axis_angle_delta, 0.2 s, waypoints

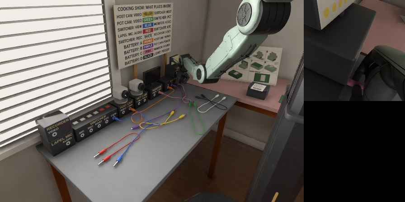R 577 -549 23, 34 16 -93, -12 -97 -21, 0, tips 16 43 128, 24 67 132, 8 55 75, -14 52 67. Base. Camera 24 727 635, 46 -75 -48, -85 -53 1

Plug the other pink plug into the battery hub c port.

position: 0.5 0.1 0.0; rotation: -0.35 0.05 0.94 0.4; thumb: 0.0 -0.1 0.0; index: 0.0 0.1 0.0; middle: 0.0 0.0 0.0; ring: 0.0 0.0 0.0
base: 0.0 0.0 0.0
